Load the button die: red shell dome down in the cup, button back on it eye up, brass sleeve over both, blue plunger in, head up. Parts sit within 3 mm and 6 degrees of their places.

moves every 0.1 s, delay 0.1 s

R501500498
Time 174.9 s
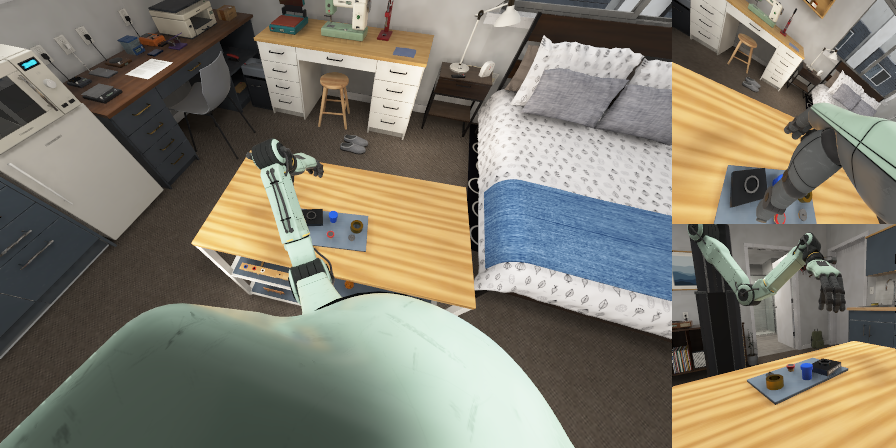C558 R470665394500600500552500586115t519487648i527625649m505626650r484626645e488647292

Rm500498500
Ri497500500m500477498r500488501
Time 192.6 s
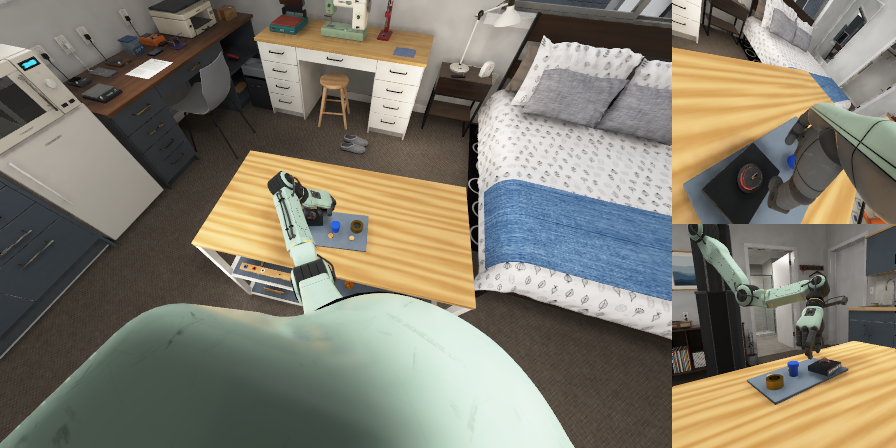C558 R488704388500600499596500530038t518516641i520595641m508552589r487548579e490648292

R546501487
R546500487
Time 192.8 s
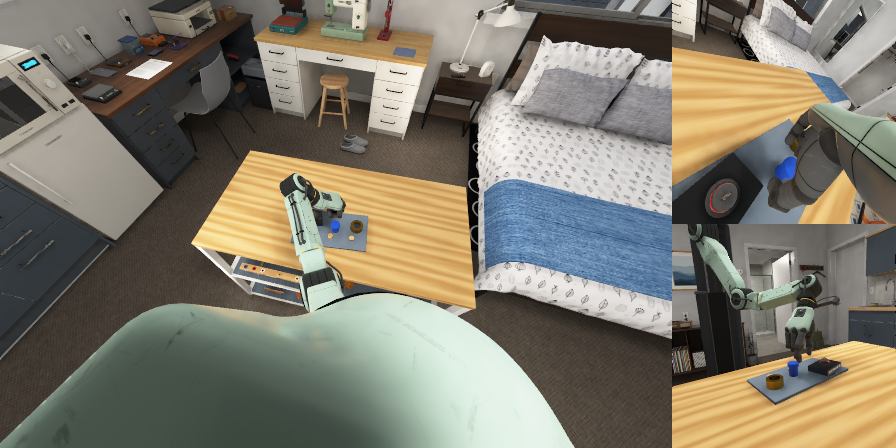C558 R498704385500600499596500530041t519515642i520597643m508552589r487548579e495651288

R546500487
R544500487
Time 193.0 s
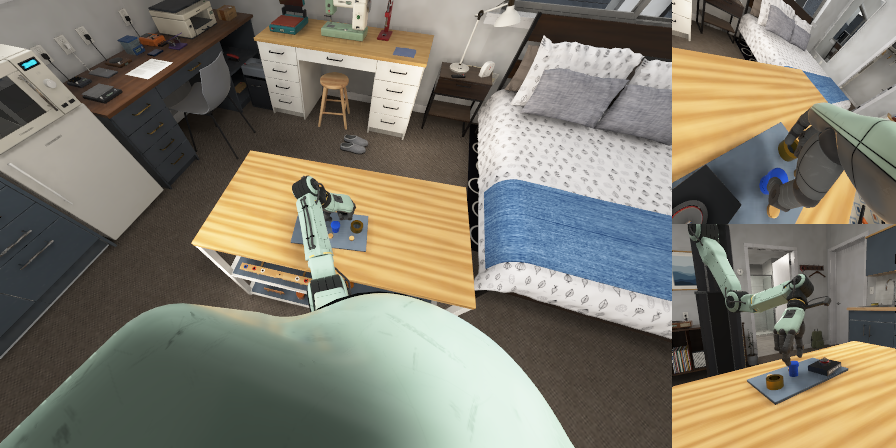C558 R508704383500600499596500530041t519515642i520597643m508552589r487548579e499654285

R538502488
R531504491
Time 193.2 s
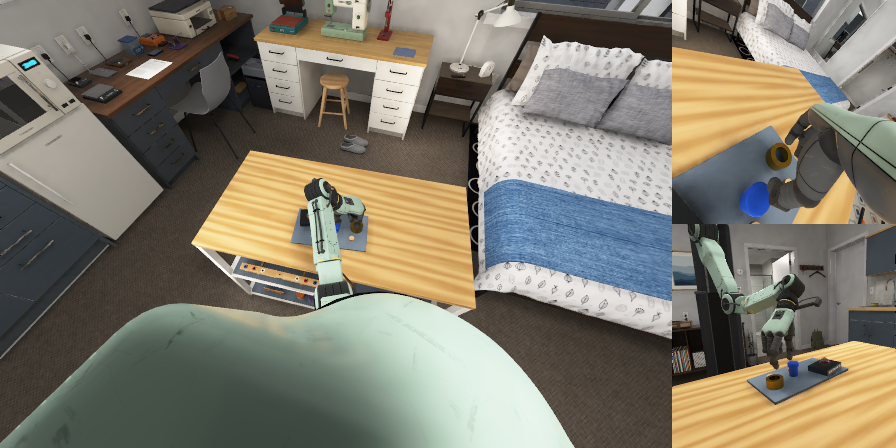C558 R517704381500600499596500530041t519515642i520597643m508552589r487548579e503657281

R520508493
R510509496
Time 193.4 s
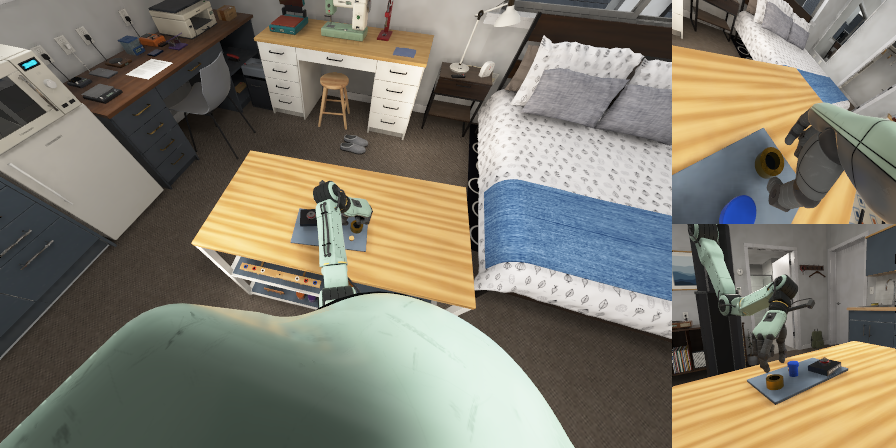C558 R523705379500600499596500530041t519515642i520597643m508552589r487548579e506658279

R504507497
hold
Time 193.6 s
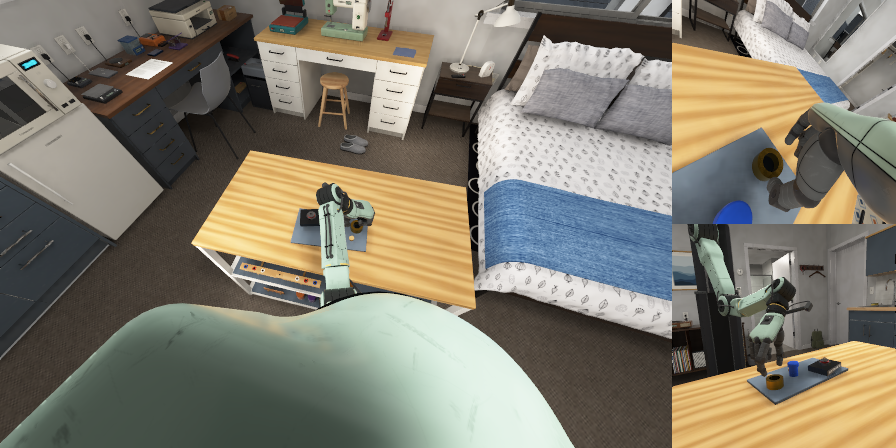C558 R525707379500600499596500530041t519515642i520597643m508552589r487548579e507658278

hold
hold
R499507500t500500499i500500499
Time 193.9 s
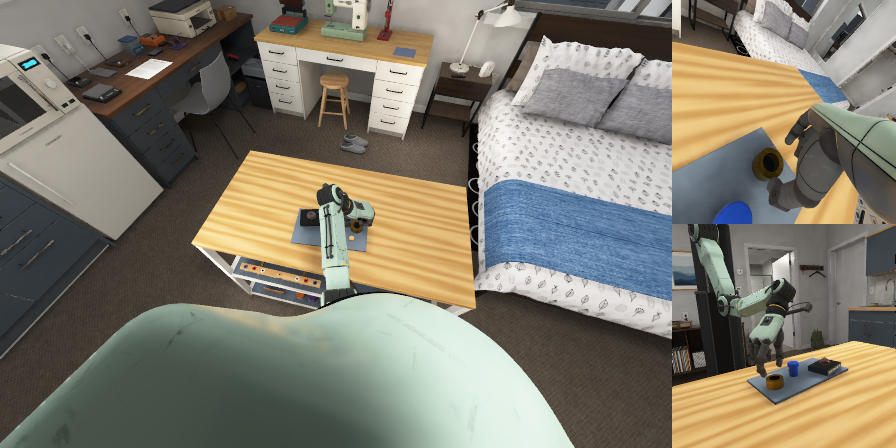C558 R525707379501600499596500529041t519515642i520597643m508552589r487548579e507658278

R499514502
R499518501
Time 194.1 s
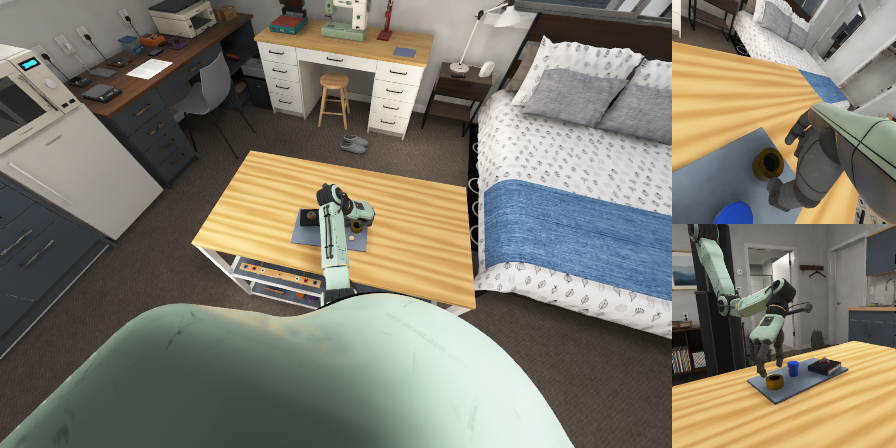C558 R525708379501600499596500529041t519515642i520597643m508552589r487548579e507658278

R500518500
R501515498
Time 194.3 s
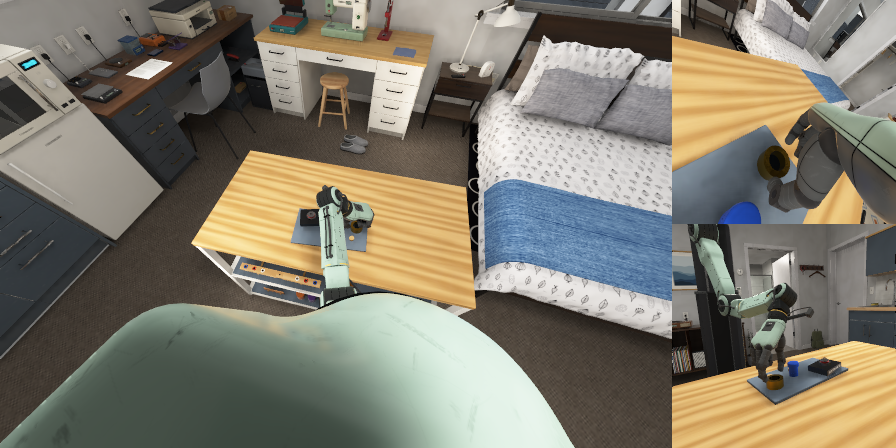C558 R525712380501600498596500529041t519515641i520597643m508552589r487548579e507658279

R501510498
R500507498
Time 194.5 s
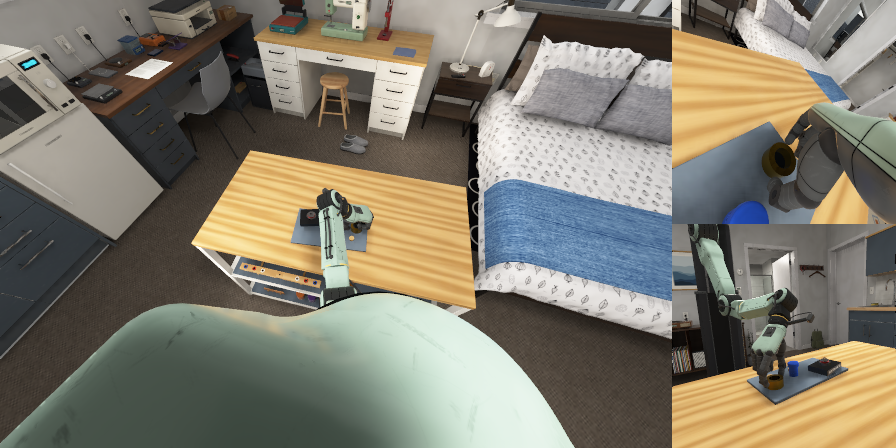C558 R525716380501600498596500529041t519515641i520597643m508552589r487548579e507658279

R500504498
hold
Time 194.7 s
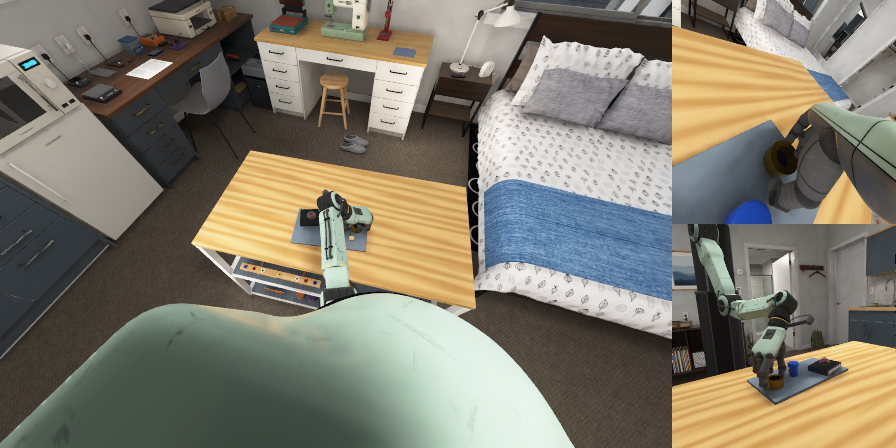C558 R525718380501600499596500529041t519515641i520597643m508552589r487548579e507658279

hold
Rt500502497i500498497
Rt501505492i501495492
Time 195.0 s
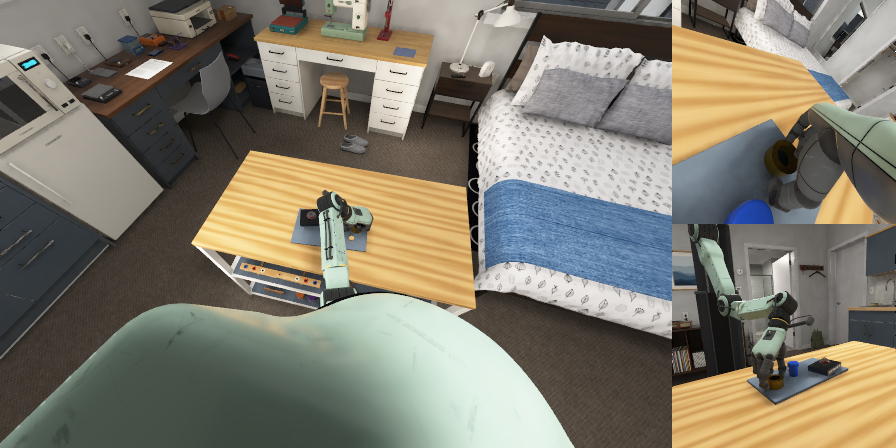C558 R525718380501600499596500529041t519515641i520597642m508552589r487548579e507658278

Rt502505492i502495492
Rt502505492i502496492
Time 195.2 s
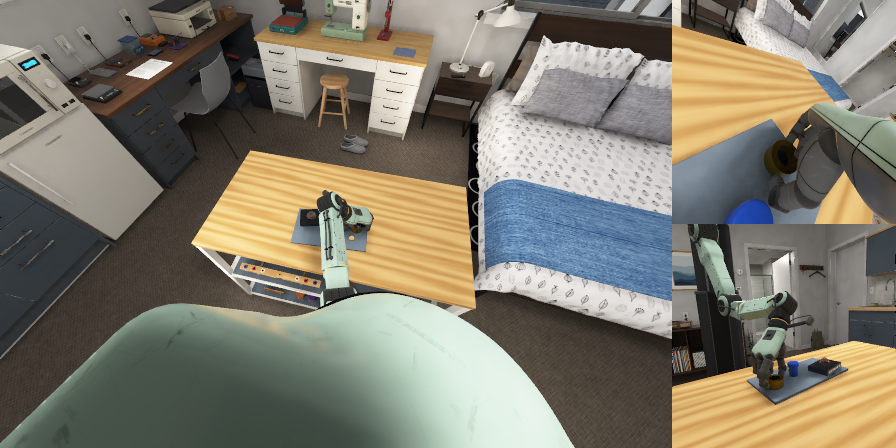C558 R525718380501600499596500529035t520519636i520593637m508552589r487548579e507658278

Rt502504494i501496495
Rt501504496i501496497
Rt500500502i500499501
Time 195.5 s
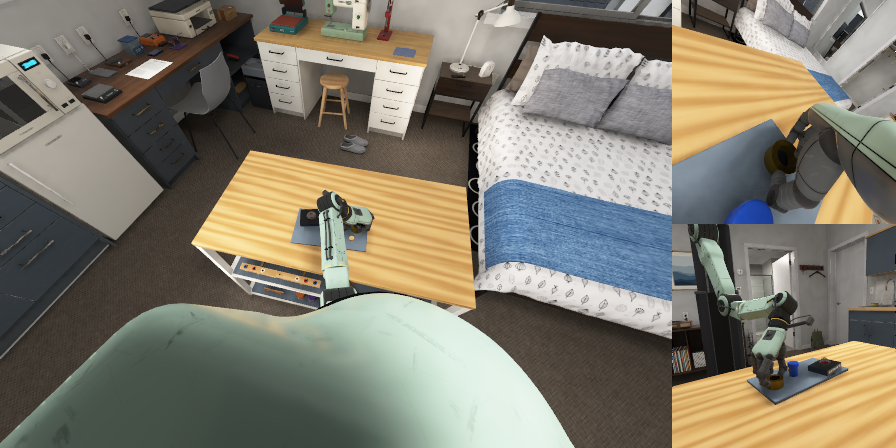C558 R525718380501600499596500529031t521522631i522591632m508552589r487548579e507658278

Rt499503502i500496500m500500497r500500498
Rt499507501i501492499m500500496r500500496
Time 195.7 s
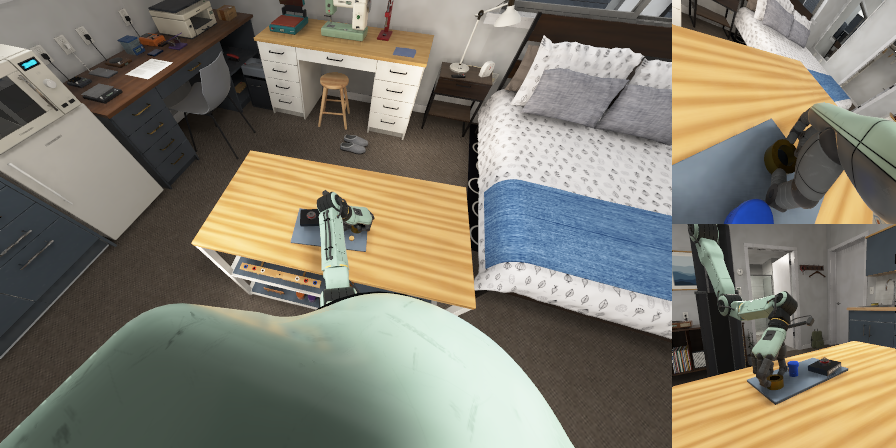C558 R525718380501600499596500529030t522522630i522590632m508552589r487548579e507658278

Rt500509500i501491498
Rt501509498i502491497m500500496r500500496
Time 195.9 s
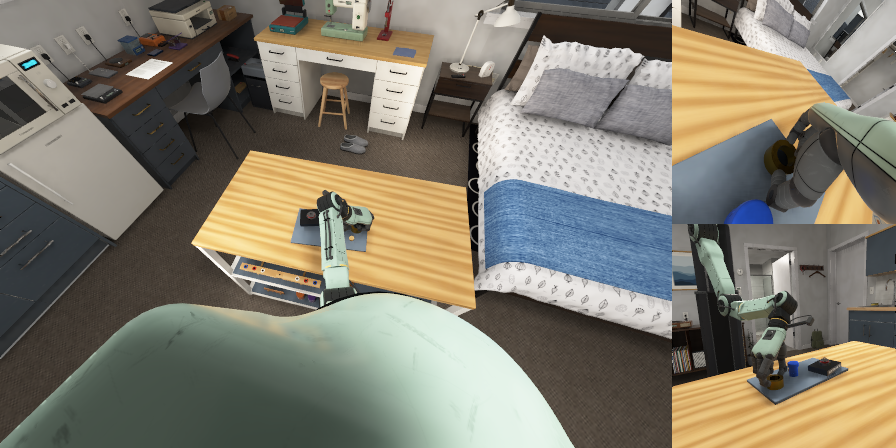C558 R525718380501600499596500529029t521523632i522590632m508552587r487548578e507658279

R500496498m500500496r500500497
R500491499m500500496r500500497
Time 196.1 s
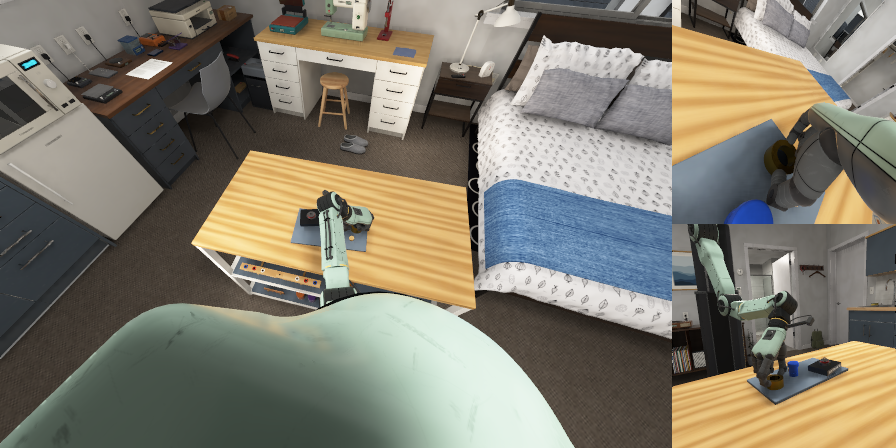C558 R525718380501600499596500529029t521523632i522589632m508552585r487548575e507658279

R500482499i501492497m500500496r500501497
R498474499m500500496r500501497
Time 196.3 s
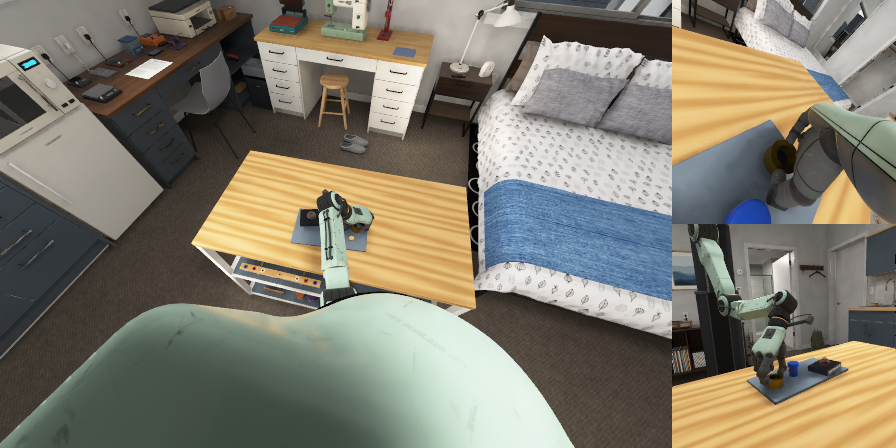C558 R524716379501600499596500529029t521523632i522589632m508552582r487548573e507658278

R487469502
R474469505m500500497r500501497
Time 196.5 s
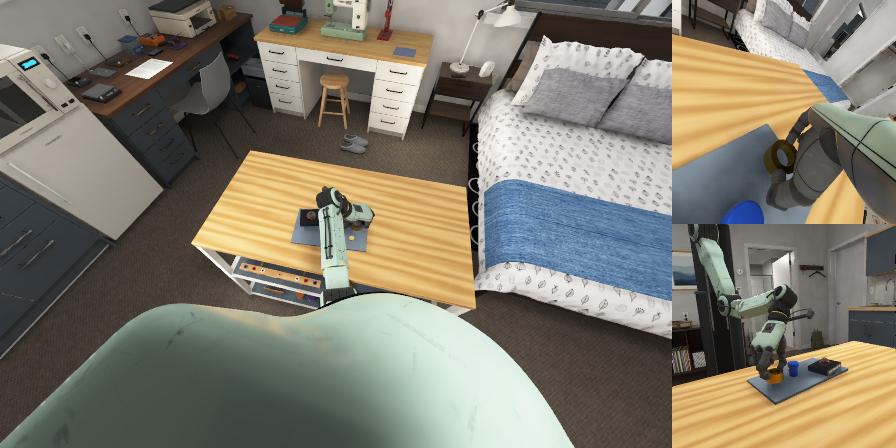C558 R524711380501600499596500529029t522523632i522589632m508552580r487549571e507658278

R462477508
R455486509m500501498r500501498
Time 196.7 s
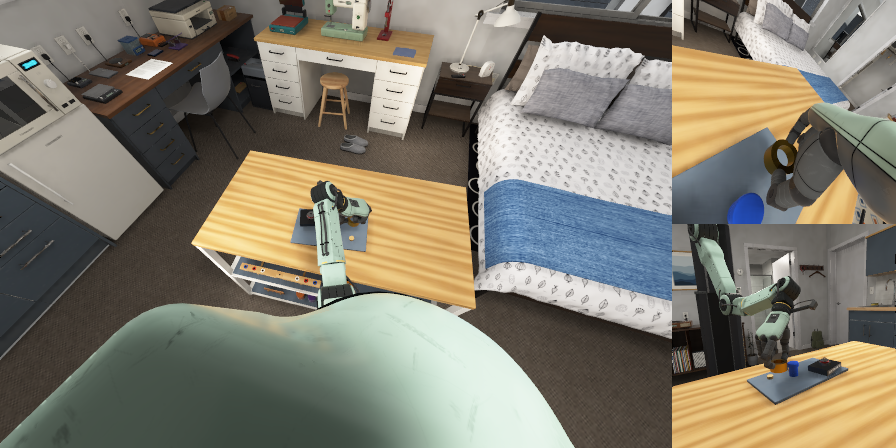C558 R518704381501600499596500529029t522523632i522589632m508552578r487549570e504657281

R452493510r500502499
R451497509
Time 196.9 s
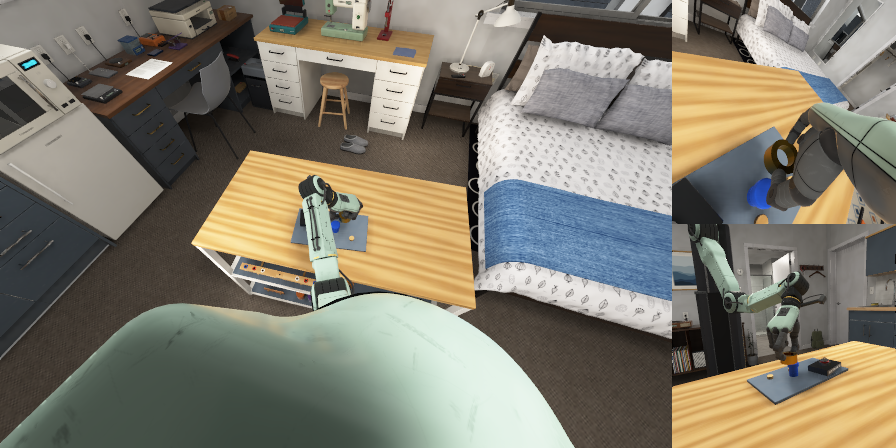C558 R509701383501600499596499529029t522523632i522589632m508553577r487550568e500655284

R451499509
R453499508
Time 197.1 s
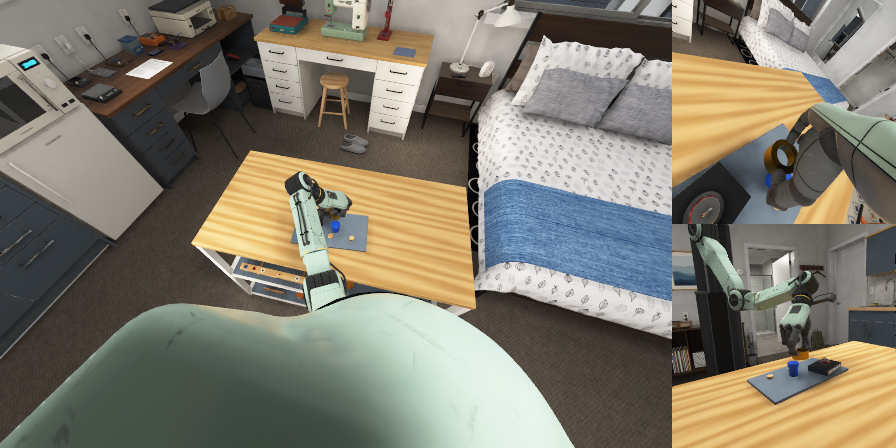C558 R498701385501600499596499529029t522523632i522589632m508553576r487552568e495652288

R459499507
R466499506
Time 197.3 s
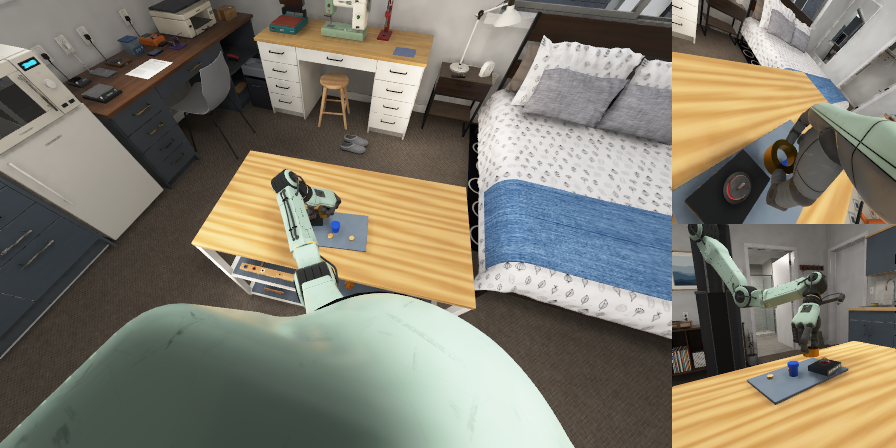C558 R487701388501600499596499529029t522523632i522589632m508553576r487552568e490648292

R477501503
R487503500
